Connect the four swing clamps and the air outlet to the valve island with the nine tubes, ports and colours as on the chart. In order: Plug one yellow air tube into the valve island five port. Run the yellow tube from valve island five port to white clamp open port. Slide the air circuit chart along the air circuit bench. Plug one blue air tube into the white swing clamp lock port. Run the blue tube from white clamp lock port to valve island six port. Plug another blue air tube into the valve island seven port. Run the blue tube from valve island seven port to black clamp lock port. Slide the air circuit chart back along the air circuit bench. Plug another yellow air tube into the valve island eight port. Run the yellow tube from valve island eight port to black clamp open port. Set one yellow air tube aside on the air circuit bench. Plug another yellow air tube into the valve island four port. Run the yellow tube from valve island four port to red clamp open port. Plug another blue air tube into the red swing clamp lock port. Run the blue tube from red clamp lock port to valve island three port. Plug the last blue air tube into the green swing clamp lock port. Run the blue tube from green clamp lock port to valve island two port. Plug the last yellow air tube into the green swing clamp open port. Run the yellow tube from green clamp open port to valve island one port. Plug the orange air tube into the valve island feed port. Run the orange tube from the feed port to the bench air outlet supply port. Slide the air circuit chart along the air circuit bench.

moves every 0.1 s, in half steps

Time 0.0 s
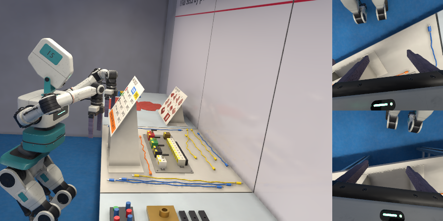C514 R412653658500600500512500599128e369598598 L420643733500600500512500599128e385589798

L500500500500500500460
R505496480500502498500 L484494499500502502460
R512488450500506496500 L458486501500504504460
R517480421498510492500 L432484498500506504500
R523476403498514488478 L414488491502508506500e478486511
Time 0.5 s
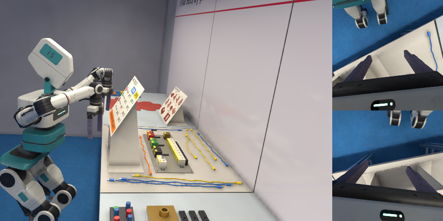C514 R415650645504600499518500598128e365600593 L409640732498600500516500599098e383588800

R526476395496516486500 L416490489502508506460e480482503
R526478393495520484460 L432490490502506506460e486486502
R526478393493522482460 L456494495500504504460
R526480391493524480460 L482498497500502502460
R526480387491526478474e453512468 L498500498500500502460
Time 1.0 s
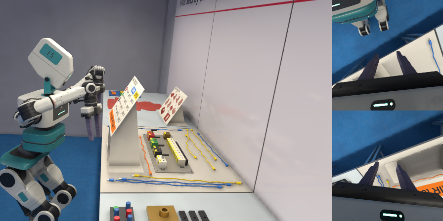C514 R422644616520598493537499593054e352604581 L396639731496600501520500598050e379585801

R526480387489528478473e455512472 L500500498500500502471
R526484389487528478500e463514477
R526488389487528480500e469516481
R526492387487530480500e476516485
R528496385487532482500e482516487
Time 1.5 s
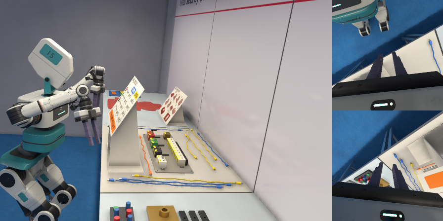C514 R429640585534590474561500579032e343608575 L396639730495600501520500598031e379585801

R528502385485530483500e488514490
R528504387485530483500e494510494
R526504389484530485500
R526502391482528485500
R523498397482526487500
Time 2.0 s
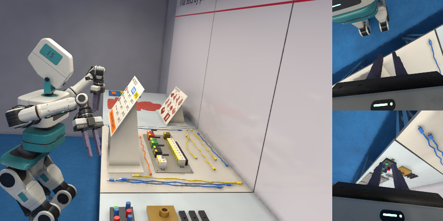C514 R436641554535581453580500560032e342611574 L396639730495600501520500598031e379585801

R521496403484524489500
R519494409486522492500
R519492409486520492500
R519490417486518492500
R516490429486514494500
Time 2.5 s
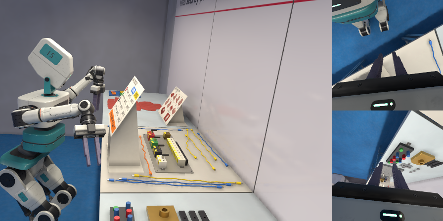C514 R440639529530572437590500543032e347611575 L396639730495600501520500598031e379585801

R512494454490510496500
R505498482
hold
hold
hold
hold
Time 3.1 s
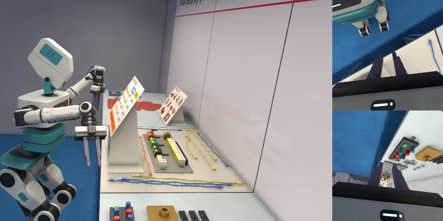C514 R441638525529569434591500540032e349612576 L396639730495600501520500598031e379585801

R502500502
hold
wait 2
R500494500e498488502 L500494500
R500482500e498476502 L500480500e500480500
R500464500e500464500 L500464500e500464500
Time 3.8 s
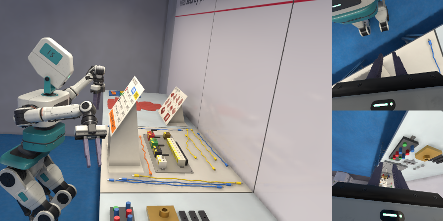C514 R441636525529569434591500541032e349609577 L396637730495600501520500598031e379583801

R500454500e500458500 L500454500e500456500
R500450500e502454502 L500452500e500454498
R500454500e500456500 L500456500e500456498
R500466500e498460498 L500466500e500458500
R500482500e498476498 L500482500e500474502
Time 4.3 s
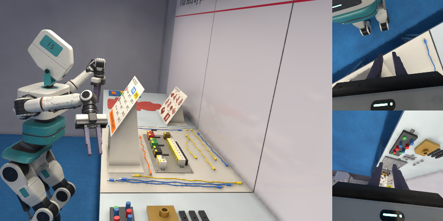C514 R441624525529569434591500541032e349597577 L396625730495600501520500598031e379571801

R500496500
hold
hold
hold
hold
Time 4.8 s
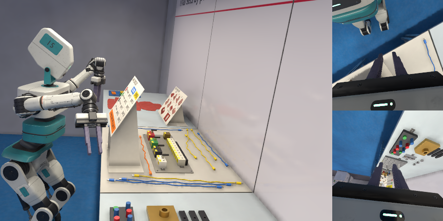C514 R441624525529569434591500540032e349596577 L396624730495600501520500598031e379570801

B500500498
B500500492
B500500485
B500500478
R498500498 B500500471
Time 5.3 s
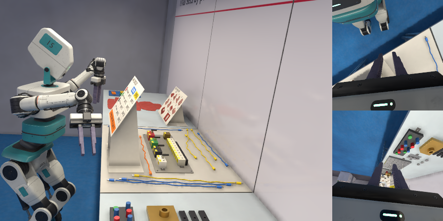C514 R434624520526569433593500537032e344596575 L397624727495600501524500597031e383570798

R498500498 B500500464
R498500498 B500500458
B500500452
B500500446
R498500498 L500500498 B500500440
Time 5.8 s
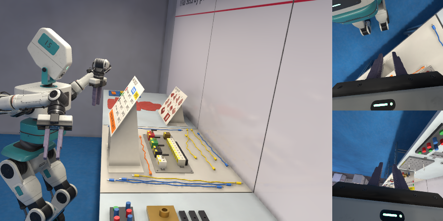C514 R401624503515569429598500521032e321596572 L400624713495600502540500592031e398570785

B500500435
B500500431
B500500428
B500500425
R498500501 B500500421
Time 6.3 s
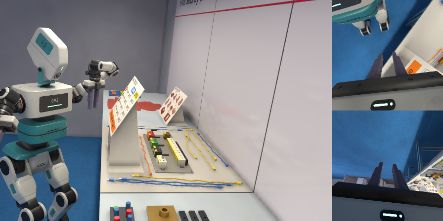C514 R344624486496569428600500494032e286596574 L399624689496600503562500578031e416570760

B500500419
B500500418
B500500417
B500500416
B500500416
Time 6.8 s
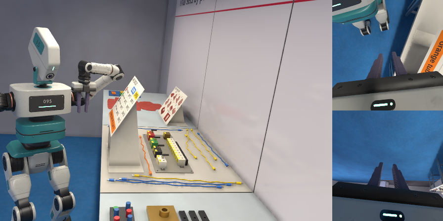C514 R282624487476569432594500467032e246597589 L391624666497600504582500558031e427570725

B500500417
B500500419
B500500421
B500500423
B500500427
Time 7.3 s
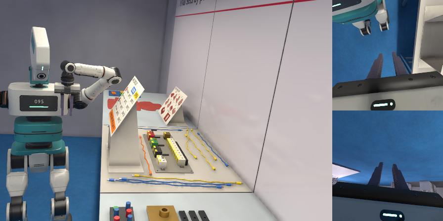C514 R216624507456569443580500439032e214597615 L375624644498600505595500530031e428570689

B500500431
B500500435
B500500439
R501500498 B500500445
B500500451
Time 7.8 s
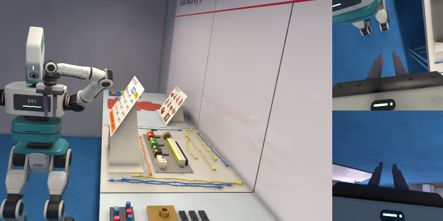C514 R167624540443569456560500420032e196597641 L356624630500600505600500503031e421570662

R502500499 B500500457
B500500463
B500500469
R502500498 L502500500 B500500476
B500500484
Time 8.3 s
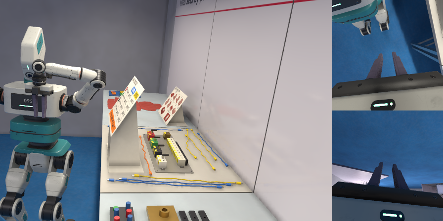C514 R146624560437569464549500413032e188596657 L346624624501600505599500490031e415570648

R502498498 L502500500 B500500491
R502498498 B501500497
B505500502
B512500507
B520500510
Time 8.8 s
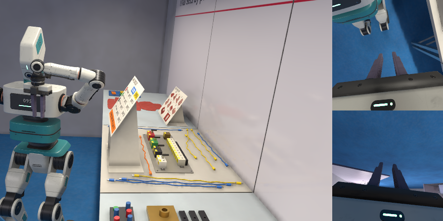C514 R145624559437569465549500413032e188596655 L346624622501600505599500489031e414570645

B527500514
B533501517
B539501520
R502500498 B545501523
R501502496 B551501527
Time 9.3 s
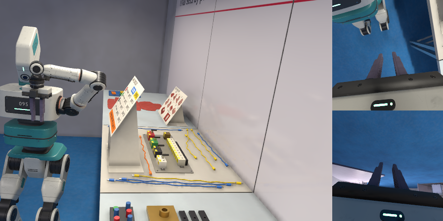C514 R156624529439569461554500416032e192596628 L351624606500600505600500496031e418570634

B556501529
L502500498 B560502531
B563502533
R502500501 B566502535
B569502536
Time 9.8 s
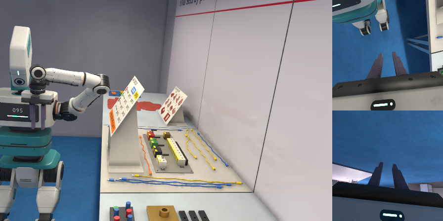C514 R179624478445569454564500423032e203596580 L364624578499600505600500508031e427570614

B571503537
B572503537
B572502537
B571502537
B569502537
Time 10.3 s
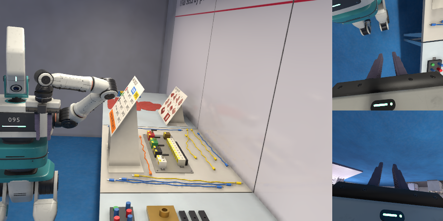C514 R214624422452569447574500433032e223596527 L382624547499600505598500522031e440570591

B568503536
B565502534
B562502532
L499500502 B558502530
B554501528
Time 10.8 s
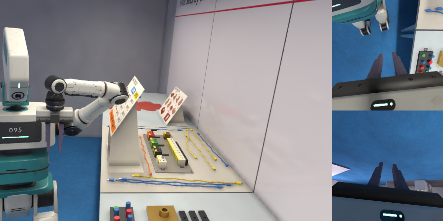C514 R251624376459569441582500443032e247596482 L403624522498600505594500534031e454570573

B548501525
B542501522
B537501519
R499498502 B531500516
R497500500 L498500499 B523500512
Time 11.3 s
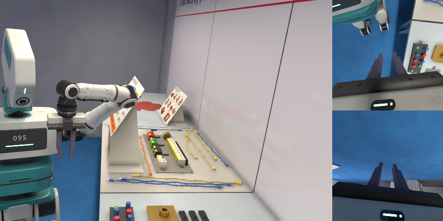C514 R279624350464569438587500450032e266596455 L418624507498600505591500542031e464570563

B516500509
B509500505
B503500503
B500500505
R499498502 B500500511
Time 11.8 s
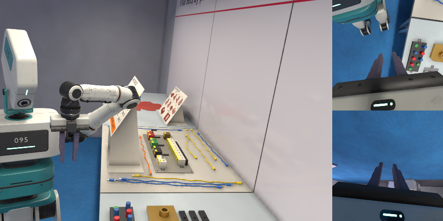C514 R285624345465569437588500452032e270596449 L421624505498600505590500544031e466570562

B500500517
B500500524
R503500500 L502500501 B501500531
B501500537
B500500543
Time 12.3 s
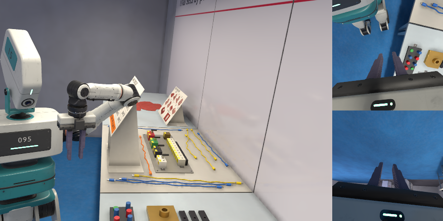C514 R307624339472569434592500461032e281596441 L426624512497600504585500553031e465570573

B500500548
R501498501 B500500553
B500500558
B500500563
L500500503 B500500567
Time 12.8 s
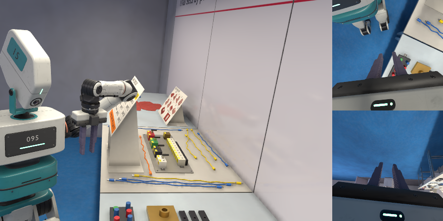C514 R353624335486569429598500481032e307596430 L433624529496600504572500569031e459571597

R500500500 B500500571
B500500575
B500500578
B500500580
B500500581
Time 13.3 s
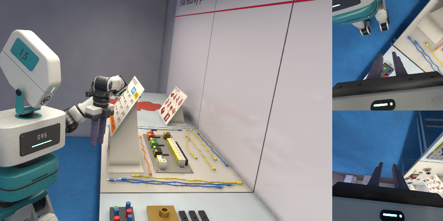C514 R409624343504569428600500506032e345596423 L437624551495600502552500585031e443571626

R502500501 B500500583
B500500584
B500500584
B500500584
B500500584
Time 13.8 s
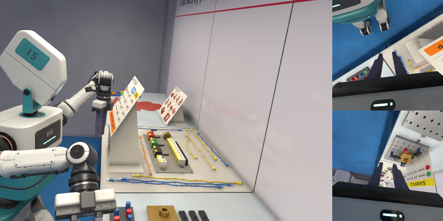C514 R479624377529569434592500540032e387596428 L433624581495600501520500598031e416571652

B500500583
B500500581
B500500578
B500500575
R499498498 B500500573
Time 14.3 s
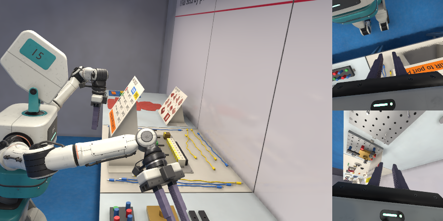C514 R527624424547569446575500566032e424596445 L422624605495600499489500599031e384571667

B500500570
B500500565
B500500560
B500500556
B500500551
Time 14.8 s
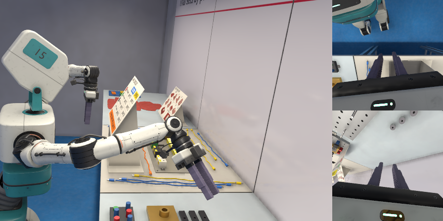C514 R552624466558569457559500581032e448596466 L409624620495600498468500595031e356571672

R498500499 B500500545
L501500498 B500500539
R500500497 B500500534
B500500528
B500500521
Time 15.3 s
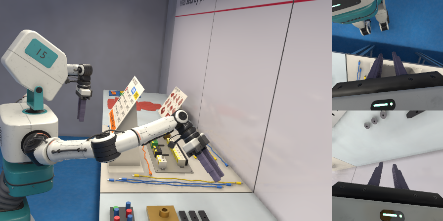C514 R563624500564569467545500589032e460596480 L398624629496600497453500588031e340570672

R500500497 B500500514
L501500499 B500500508
R500502497 B501500505
B506500511
B513500524
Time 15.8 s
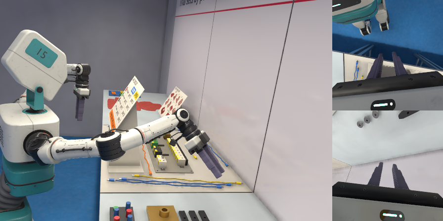C514 R566624508566569470541500591032e464596485 L395624631496600497449500586031e336570672

R502500507 L501500504 B520501538
B525501550
R500500506 B530502560
L498500501 B534502567
R501500504 B537502572
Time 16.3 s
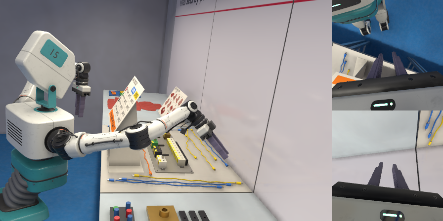C514 R582624561570569484522500598032e486596518 L391624648496600497433500574031e324570676

L498502501 B538502574
B538503574
B536503570
B533502564
B528502556
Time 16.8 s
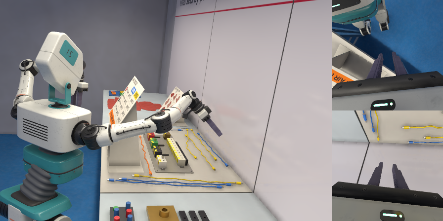C514 R587624637572569503496501600032e506596570 L380624669497600495416500554031e308571678

R501500496 B523501546
R501498496 B517501535
L501498498 B511500521
R501500496 B504500508
R501500494
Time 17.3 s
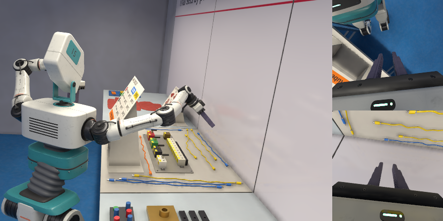C514 R583624668571569511484501599032e510596592 L373624677498600495410500544031e301571678

L502500498
R500498500
hold
hold
hold
E497499
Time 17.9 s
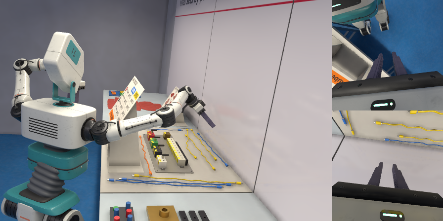C514 R583624667571569511484500599032e510596591 L373624676498600495410500544031e301570678

E479496
E449490
E417484
E396480
E392480
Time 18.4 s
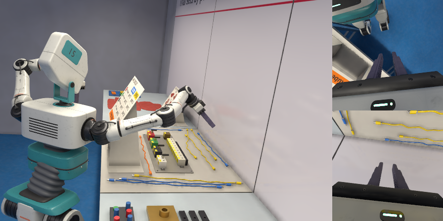C514 R583624667571569511484500599032e510596591 L373624676498600495410500544031e301570678

E408483
E440489
hold
hold
hold
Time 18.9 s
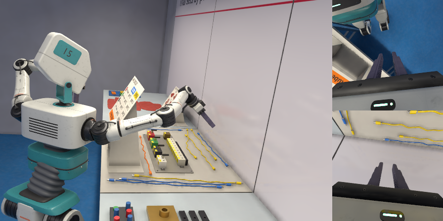C514 R583624667571569511484500599032e510596591 L373624676498600495410500544031e301570678

hold
hold
hold
R517514475500502500500
R533528447
R546542426500502500500
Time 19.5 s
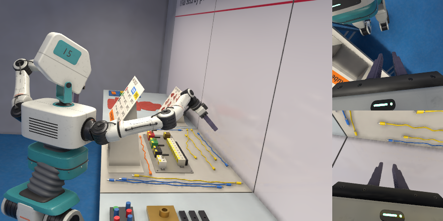C514 R588628660571569510485500599032e511599587 L373624676498600495410500544031e301571678

R549552420
R547560419
R546560421
R547560422502504501500
R552562423500506503500
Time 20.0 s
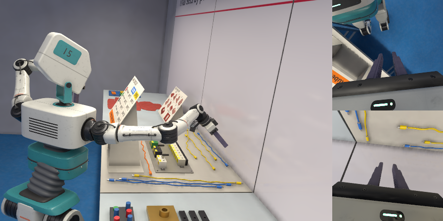C514 R601644638571570509487500599032e514609570 L373624676498600495410500544031e301571678

R553564424499508502500
R551564427500510500500
R545566433500510500500
R541570438500508500500
R536572447500506500500
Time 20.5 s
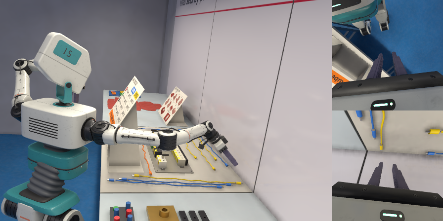C514 R614662619571570503495500600032e513616563 L373624676498600495410500544031e301571678

R530572454500506503500
R523564464502506501500
R517554475500504500500
R509530484
hold
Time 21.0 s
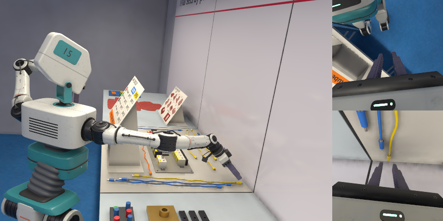C514 R619676612571571501499500600032e513618564 L374624676498600495410500544031e301571678

R500500500
hold
R500504500
R503518500500496500500
R504532501500492500500
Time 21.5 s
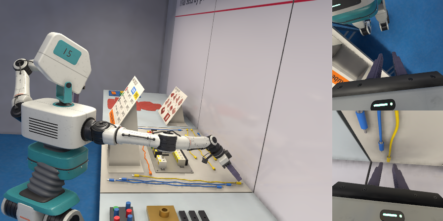C514 R619677612571571502498500600032e514618564 L373624676498600495410500544031e301570678

R506536502500492500500
R503532503500494500500
R502518501
hold
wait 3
R500500497
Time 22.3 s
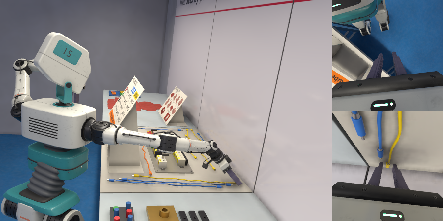C514 R620684612571571505493500600032e514619565 L373624676498600495410500544031e301570678

hold
hold
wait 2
R500504500
R500506500
R500506500
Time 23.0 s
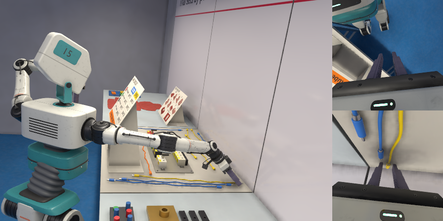C514 R620684612571571505493500600032e514620564 L373624676498600495410500544031e301570678

R500506500
R500506500
hold
R500502500
hold
hold
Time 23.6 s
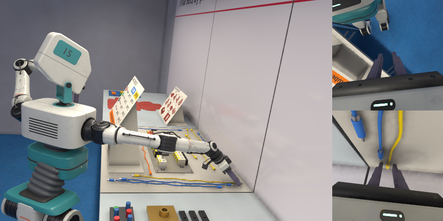C514 R620685612571571505493500600032e514620564 L373624676498600495410500544031e301571678

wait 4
R498500499
R498500499500502500500
R498502499
R499504502
hold
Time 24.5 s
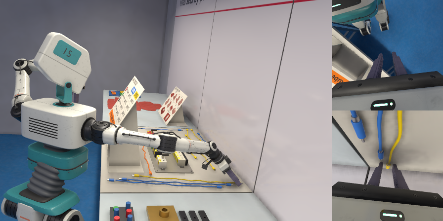C514 R619685612571570504494500600032e514620564 L373624676498600495410500544031e301570678

hold
R500504500500500503468
hold
hold
R499504502
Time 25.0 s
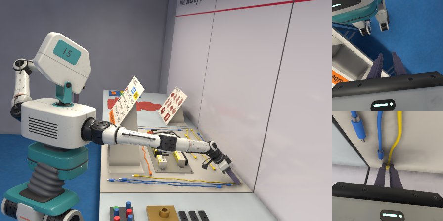C514 R619685612570571504494500600013e514620565 L373624676498600495410500544031e301570678

hold
hold
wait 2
R496478502500502503500
R489450501500504506500
R472426502499510513500
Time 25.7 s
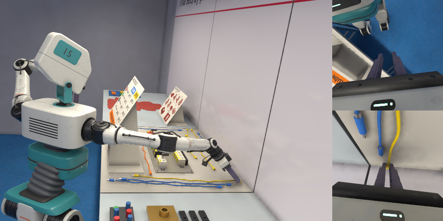C514 R619681612570572503495500600012e513619563 L374624676498600495410500544031e301571678

R452420506500516521500
R440422511499520528500
R431432514500522530500
R422448516502522531500
R412466518504522532500
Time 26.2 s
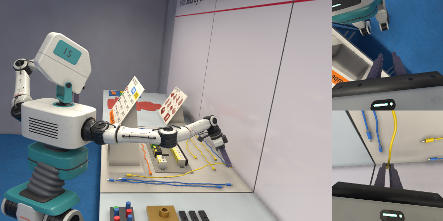C514 R601661615549587494513499599012e514613568 L373624676498600495410500544031e301570678

R404486525505522534500
R397500529506520532500
R394506532506520532500
R396508534508520534500e499490507
R403504537511520533500
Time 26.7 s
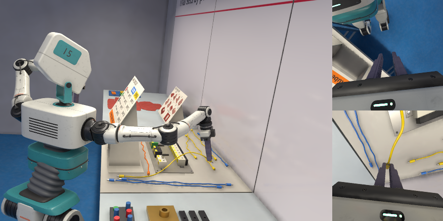C514 R577660622524597493530500595012e514611570 L373624676498600495410500544031e301570678

R411498541512522532500
R419494546512522529500
R431490551513522527500
R443484556515522529500
R453478560516522527500
